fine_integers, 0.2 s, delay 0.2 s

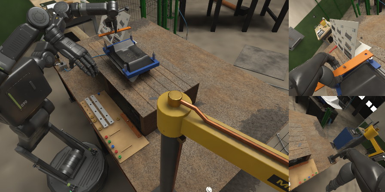R 431 70 639, 0 0 -100, 100 0 0, 96, tips 15 -12 123, 21 106 124, 4 106 125, -13 107 122, -28 104 102. L 210 735 445, 0 0 -100, 73 -69 0, 23, tips 15 -27 124, 24 -64 125, 6 -64 125, -10 -43 55, -22 -42 51. Base. Camera 885 -399 1090, -27 63 -73, 94 33 -5
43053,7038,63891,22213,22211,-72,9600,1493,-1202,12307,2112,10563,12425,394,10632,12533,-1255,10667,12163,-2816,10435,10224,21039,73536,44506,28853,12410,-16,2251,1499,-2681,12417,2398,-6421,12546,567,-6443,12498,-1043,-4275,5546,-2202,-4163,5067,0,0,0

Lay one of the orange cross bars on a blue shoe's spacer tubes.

43096,7128,63864,22216,22223,-98,9600,1492,-1200,12307,2112,10562,12425,393,10631,12533,-1256,10666,12164,-2816,10434,10224,21929,74796,41850,28312,13591,-53,766,1747,-4892,11712,2249,-5281,12126,532,-5369,12081,-1066,-4299,5524,-2154,-4163,5059,1,-15,0
